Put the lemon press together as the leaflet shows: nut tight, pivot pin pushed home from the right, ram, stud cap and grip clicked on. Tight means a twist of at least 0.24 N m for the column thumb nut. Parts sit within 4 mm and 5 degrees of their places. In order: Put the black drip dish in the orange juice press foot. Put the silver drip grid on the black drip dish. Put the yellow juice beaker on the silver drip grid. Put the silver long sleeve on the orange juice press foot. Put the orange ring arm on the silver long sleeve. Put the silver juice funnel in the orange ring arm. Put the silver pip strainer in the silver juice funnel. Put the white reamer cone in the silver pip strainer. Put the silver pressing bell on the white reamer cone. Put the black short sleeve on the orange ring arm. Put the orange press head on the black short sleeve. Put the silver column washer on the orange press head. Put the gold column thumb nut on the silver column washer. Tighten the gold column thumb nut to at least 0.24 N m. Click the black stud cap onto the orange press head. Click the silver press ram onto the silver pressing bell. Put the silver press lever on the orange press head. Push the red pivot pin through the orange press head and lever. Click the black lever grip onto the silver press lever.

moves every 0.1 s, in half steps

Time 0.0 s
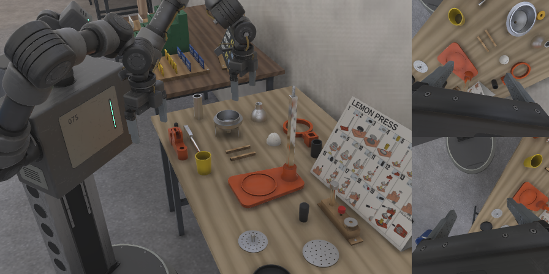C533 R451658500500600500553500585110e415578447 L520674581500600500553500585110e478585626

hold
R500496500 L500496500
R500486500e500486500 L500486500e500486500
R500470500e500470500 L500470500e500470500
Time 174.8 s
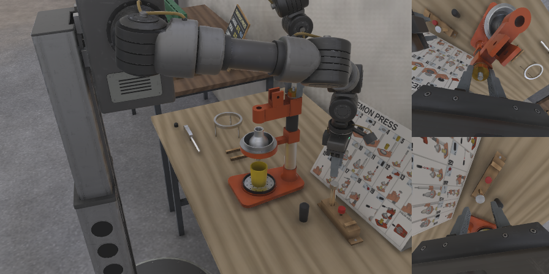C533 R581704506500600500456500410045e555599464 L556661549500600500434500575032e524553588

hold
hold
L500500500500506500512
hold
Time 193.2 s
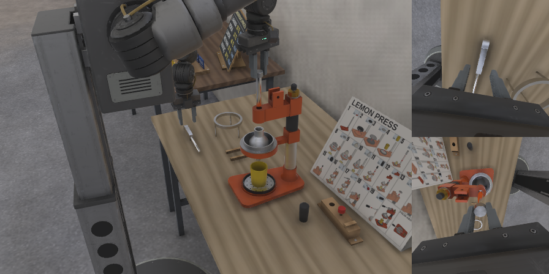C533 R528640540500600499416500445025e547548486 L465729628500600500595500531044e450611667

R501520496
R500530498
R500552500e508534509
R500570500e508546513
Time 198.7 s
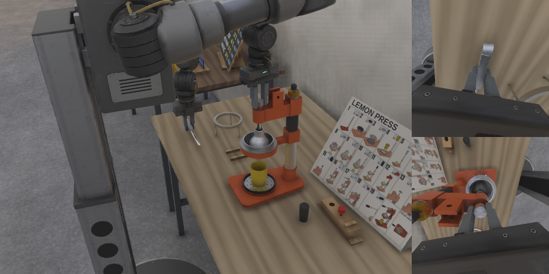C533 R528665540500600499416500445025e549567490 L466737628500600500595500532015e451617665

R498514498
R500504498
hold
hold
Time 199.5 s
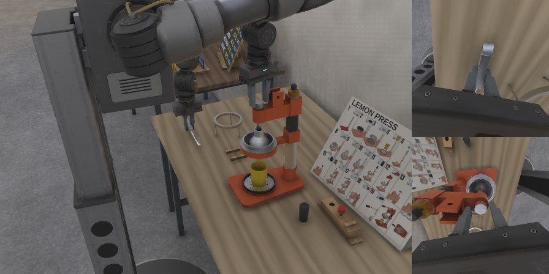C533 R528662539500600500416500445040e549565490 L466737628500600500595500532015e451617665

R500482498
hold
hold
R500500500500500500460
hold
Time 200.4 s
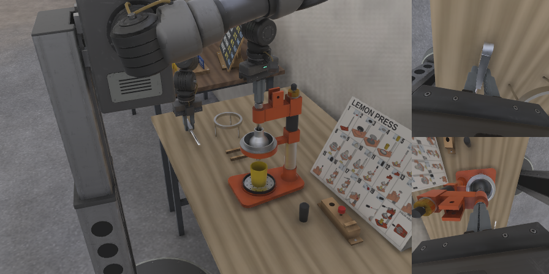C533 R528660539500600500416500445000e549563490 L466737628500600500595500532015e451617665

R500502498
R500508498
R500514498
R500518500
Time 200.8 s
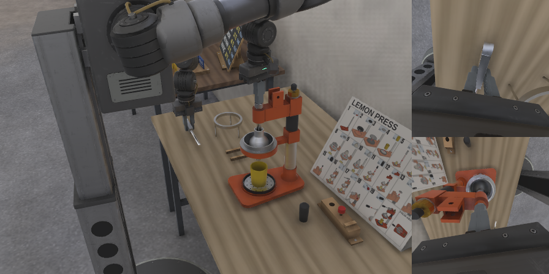C533 R528661539500600500416500445000e549564490 L466737628500600500595500532015e451617665

R500524500
R500530498 L500498500
R500534500
R502536500
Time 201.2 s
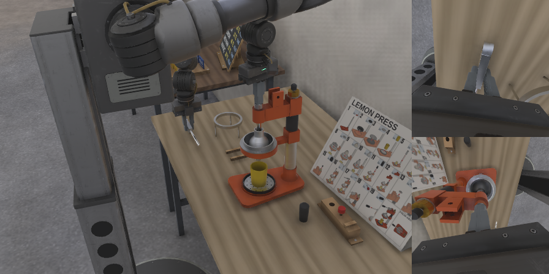C533 R528662539501600500416501445000e549565490 L466737628500600500595500532015e451617665

R502534500
R502524500
R502512500
R502502500
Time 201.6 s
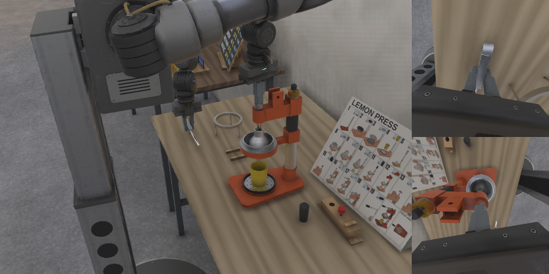C533 R528662539500600500416500445000e549565490 L466737628500600500595500532015e451617665

R500492498500500500540
R500490498500500500500
hold
hold
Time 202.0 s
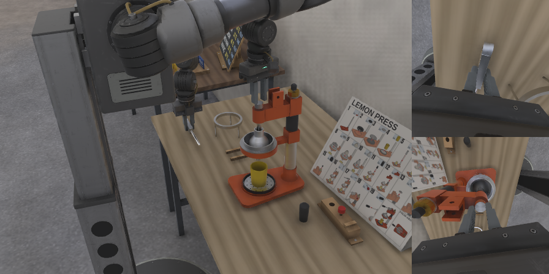C533 R528660539500600500416500445031e549564489 L466737628500600500595500532015e450617665

hold
hold
R500502500
R500510500
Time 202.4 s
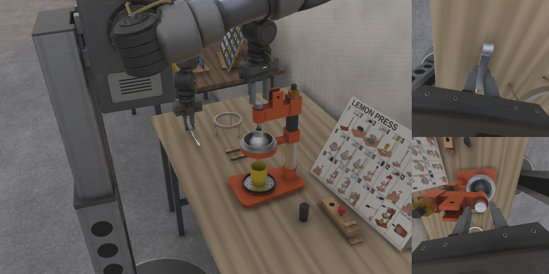C533 R528661539500600500416500445040e549564489 L466737628500600500595500532015e450617665

R500518498
R500522498
R500520500
R498514500
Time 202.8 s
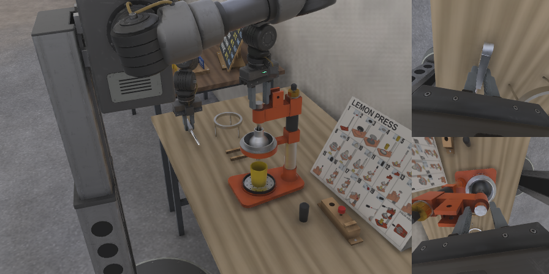C533 R528665539500600500416500446040e550567490 L466737628500600500595500532015e450617665

hold
hold
R500498498500500500460
hold
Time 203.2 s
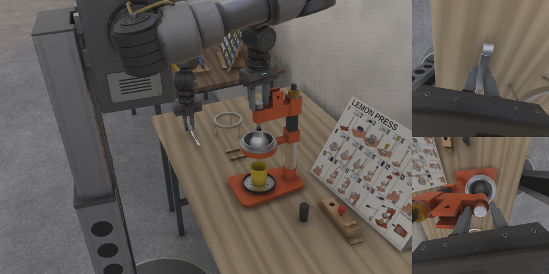C533 R528665539500600500416500445036e550568490 L466737628500600500595500532015e451617665

hold
hold
hold
hold
R500492500
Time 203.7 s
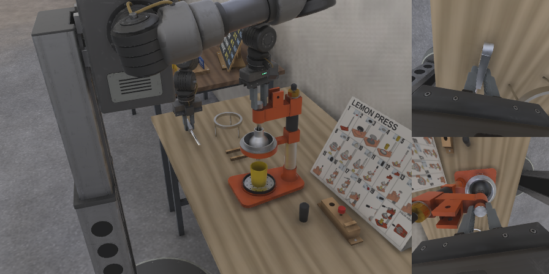C533 R528665539500600500416500445025e550568490 L466737628500600500595500532015e451617665

R500480500
R500466500e497470496
R498460498e495466497
R498462498e497470494
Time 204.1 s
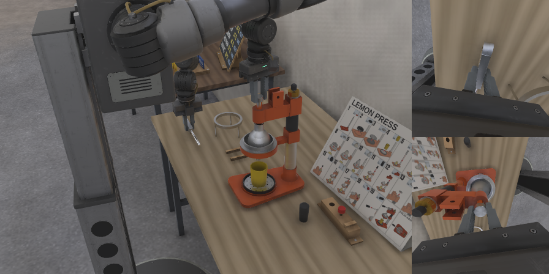C533 R528659540500600500416500445025e549563490 L466737628500600500595500532015e451617665

R500474498e497480496
hold
hold
R500492498
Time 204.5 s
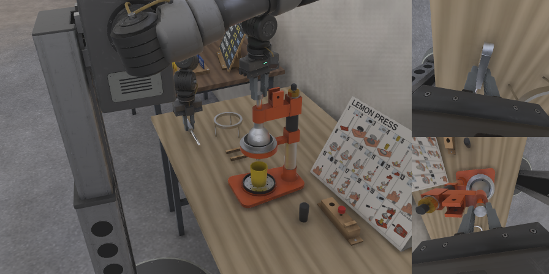C533 R528657540499600500416499445025e549561489 L466737628500600500595500532015e451617665

hold
hold
R500500500
R500510500
R500526498
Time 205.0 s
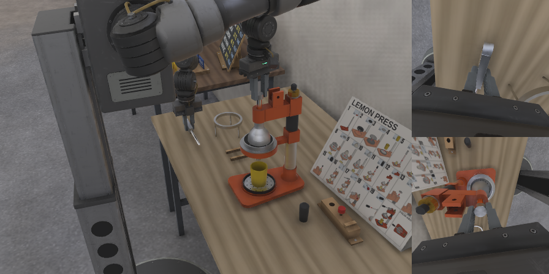C533 R528658540500600500416500445025e549562489 L466737628500600500595500532015e451617665

R500536498
R500534498
R498524498500500500515
R498510498
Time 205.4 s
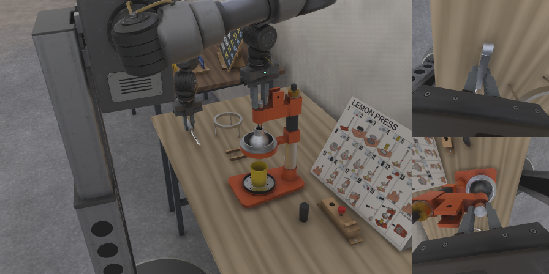C533 R528665540500600500416500446026e550567490 L466737628500600500595500532015e451617665

hold
hold
R500498498 L502496498
R500482498 L506488489500504500500
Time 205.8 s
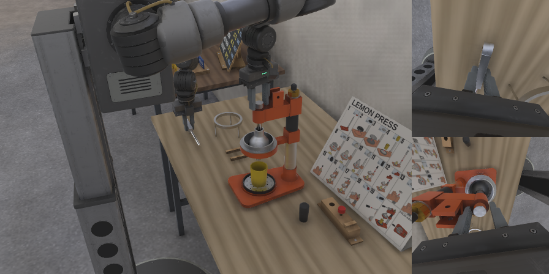C533 R528665539500600500416500445040e550567490 L466737628500600500595500532015e451617665

R500458500 L514474477500510500500
R500430500502504500500 L528454461500520500500
R502410498502508500503e492430479 L541438444500530500500e548482496
R512408488504514499500e494428467 L549426432500534500500e565482490
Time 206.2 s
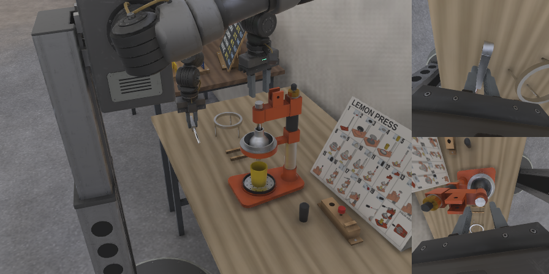C533 R528652540500600501415501448043e549557488 L471729621500600500598500518015e456615664

R526422475504520499500 L551422430500536500500e574482483
R550452452506522499500 L552422428500536500500e583482475
R572482435506522499500 L552422426500536500500e595480465
R584498422506524499500 L552422426500536500500e604474455
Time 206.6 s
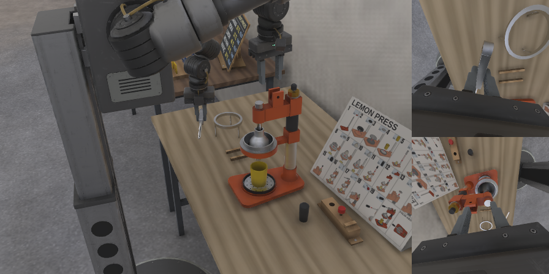C533 R538641531502600504408503461043e551549473 L482713606500600500600499492015e473611659

R586500422506524499500 L552422428500536500500e608466444
R584502424506522497500 L551422430500536502500
R580506427504522497500 L549424430500536502500
R573512432504522499500 L549424430500536500500
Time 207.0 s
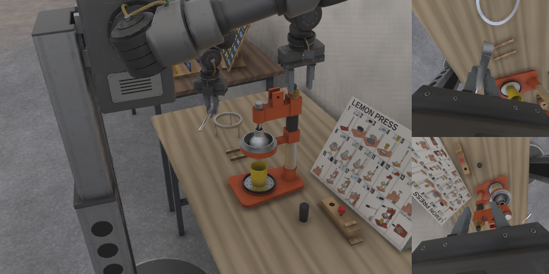C533 R556642515504600508403505477043e554552453 L493697591500600500594500466015e495603647

R566522438506522499500 L550424428500536500500e589438427
R561536444506522499500 L550422428500536500500e587414418
R556548449506522499500 L550422428500536500500e573410418
R547562457506522499500 L550422428500536500500e558414425
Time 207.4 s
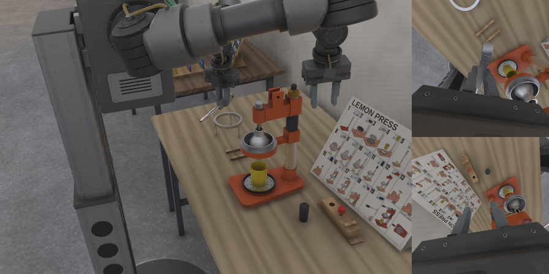C533 R569649503505599511400506493043e555558440 L503681577500600500582500443015e512587631

R538572465508522499500 L550422428500536500500e544418429
R530586472508522499500 L549422430498536500500e534406427
R525594479506522499500 L551422430498536500500e525406433
R519604482506522501500 L551422430500536500500e517418436
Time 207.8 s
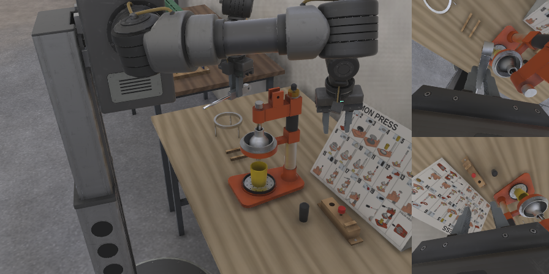C533 R576666497507599515401506510043e556572434 L514665562500600500564500423015e520568616

R518608485508522501500 L549424430500534500500e511434437
R516612487508522501500 L551424430500536500500e508436440
R514612487508522501500 L551430430500536500500e506444440
R514612487506522501500 L546466437498532498500e508478440
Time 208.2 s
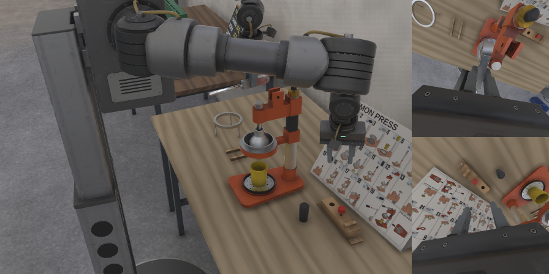C533 R580689494509598519403504526043e555589432 L524650547499600501542501409015e522555602

R516610489508522501500 L536504449498526498500e511506447
R515608491508522501500 L521516470e509512468
R515598491506520501500 L508506490500504500500
R509574494506516501500
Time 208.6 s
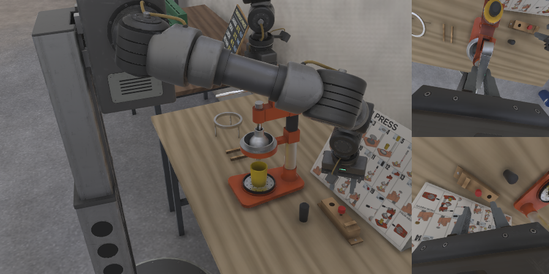C533 R583712491510597522409501541043e552605434 L530651540500600500531500405015e524556595

R506546497504510499500
R502520500
hold
hold
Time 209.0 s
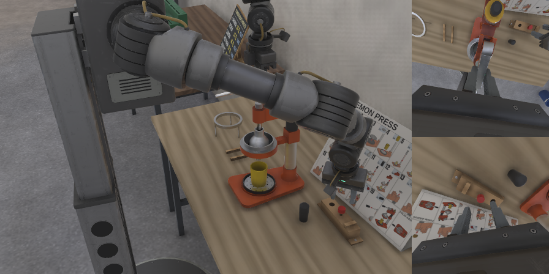C533 R584718491512597523410500545043e551610435 L529651540500600500531500405015e524556595

hold
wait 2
R498498500 L498496500
hold
hold
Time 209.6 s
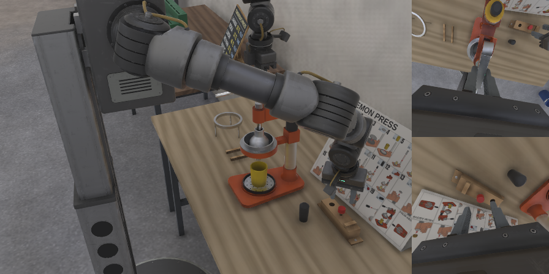C533 R584718491512597523410500545043e551610435 L529651540500600500531500405015e524556595

hold
R501508504 L498504502
R503520506 L499510504
R504536509 L500512502498502500500
R504548511502500500500 L502508502
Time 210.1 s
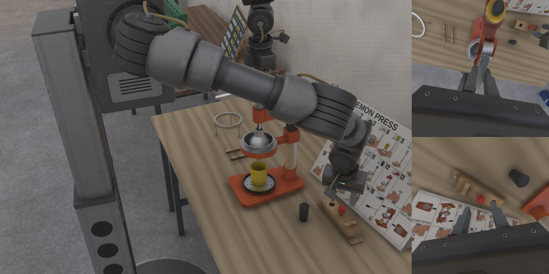C533 R584722492512597523410500545043e550613438 L529653541500600500531500405015e524558596

R506552513e491536538 L502504500
R506546511 L500502498
R504534509 L499502494500500500500
R503524506500502500460 L501502494
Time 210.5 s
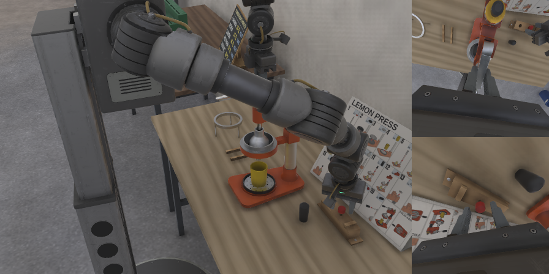C533 R585732494512596524410500544043e548620445 L530653541501600500531500405015e524558595

R503510504500500500460 L501502494
R500502500500500500460 L499502496
R500498500500500500473 L498504498
L496510501
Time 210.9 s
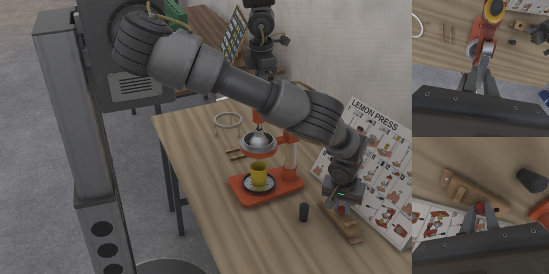C533 R586733495511596524411499545020e547621446 L530655540500600500531500405015e524559595

L498518502
L498526502
L500526502
L500518500
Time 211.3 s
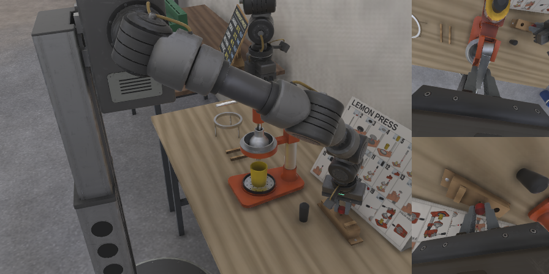C533 R586733495511596524411499545020e547621446 L529660540500600500530500405015e525563595

hold
R498498498
R500488498
R500472500 L500500500
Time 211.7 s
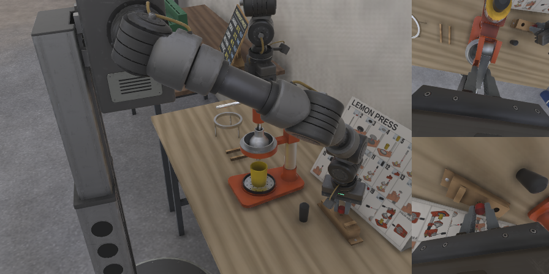C533 R586732495512596524411500545020e548621446 L529660540500600500530500405015e525564595

R500450500
R498436500
R500440500
R500462500
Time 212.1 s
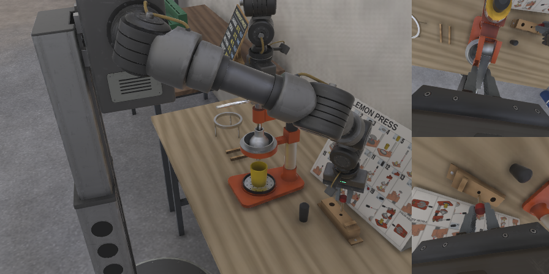C533 R586721495512596524411500545020e550613440 L529660540500600500530500405015e525564595

R500482500
hold
hold
hold
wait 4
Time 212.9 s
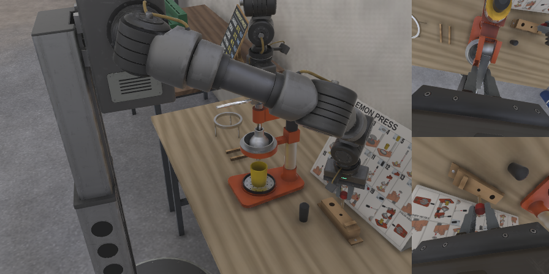C533 R586719495511596524411499545020e551611439 L530660540500600500530500405015e525564595

R491490508509502503500e502492487
R484478515517504503500 L498502500500500500517
R477468520525506506500
R472460525532508509500
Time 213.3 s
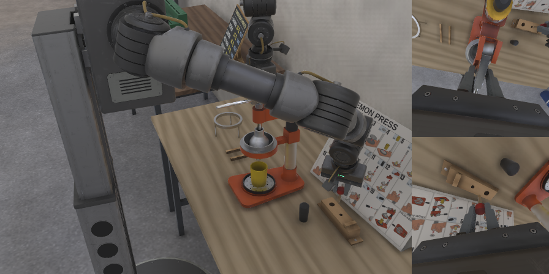C533 R583715497510594533412493547020e550610433 L529661540500600500530500405032e525564595

R469456530535508512500
R469454530535506512500
R469454530534506510500 L500500500
R469454530535508512500
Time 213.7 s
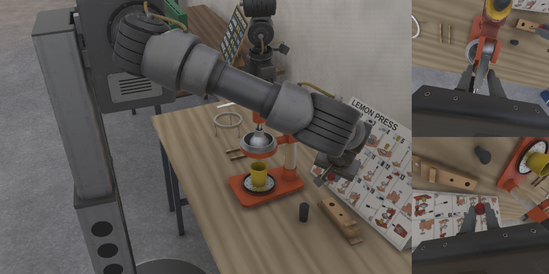C533 R576705503505584555416474547020e546611421 L529661540500600500530500405032e525564595

R469454530535506512500
R470452528533506513500
R468454526533506514500e480508467 L500500500
R468454528533506514500
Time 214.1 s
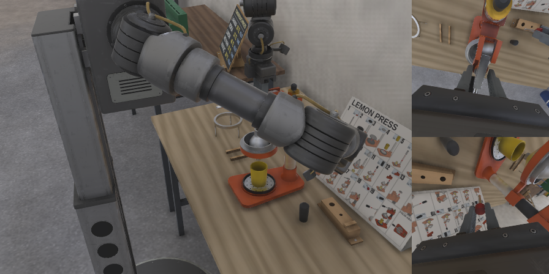C533 R570696509501569573422455543020e542613413 L529661540500600500530500405032e525564595

R468452528535504514500 L500492500
R470452528533504514500 L500482500
R470452526533504514500 L500468500
R470452526533504514500 L498456500
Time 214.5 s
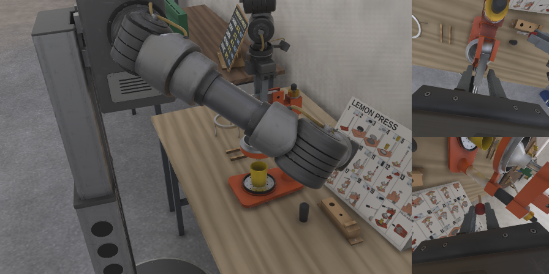C533 R564686515498549587428438533020e537617408 L530657540500600500530500405032e525562595

R468450526533502514500 L494436501
R470450526533502514500 L491432497500500500526
R470450524533502516500 L492482499
R470452524533500516500 L494544499e508528490
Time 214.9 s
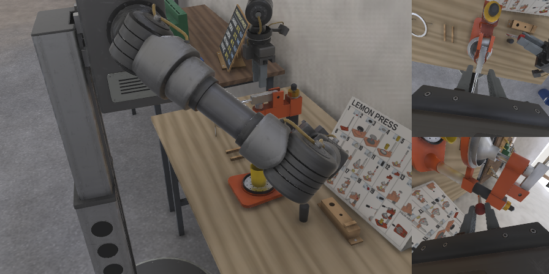C533 R557675520495527596436425518020e532623406 L528647540501600500530500405038e523554596

R470452524533500516500 L498578500e514554485
R472450523533500516500 L502578500500498500500
R472450523533498516500e483530507 L500574500
R469450522531498515500 L498564500
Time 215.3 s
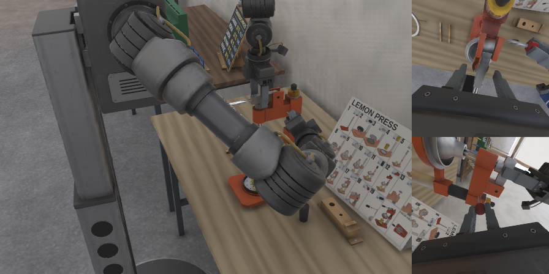C533 R551665525492503600446416498020e528629406 L528663540500600500531500405058e526566594

R473458519527498514500 L498548500
R480468514522498510500 L498534500
R491482508 L500516500
R496494503504500501500
